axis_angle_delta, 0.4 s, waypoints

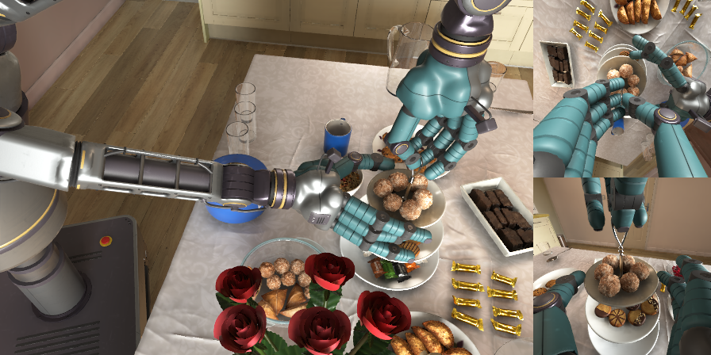R 345 970 964, 15 97 -21, 99 -15 0, 158, tips 0 -96 232, 37 125 232, 0 90 234, -37 124 232. L 347 994 1085, 0 0 -100, 10 -100 0, 0, tips 0 11 231, 37 -7 233, 0 -9 234, -37 -4 233. Camera 870 582 1705, -65 13 -75, 22 98 -2

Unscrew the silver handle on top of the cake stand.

right position: -0.1 0.0 -0.1; rotation: -0.53 0.02 0.85 0.1; gripper: 14.3; thumb: 0.0 0.9 0.1; index: 0.0 0.0 0.0; middle: 0.0 -1.4 0.1; ring: 0.0 0.0 0.0
left position: 0.0 0.1 0.3; rotation: 0.01 0.00 1.00 47.0; gripper: 0.0; thumb: 0.0 -0.5 -0.2; index: 0.0 0.1 0.0; middle: 0.0 0.3 -0.1; ring: 0.0 0.1 0.0
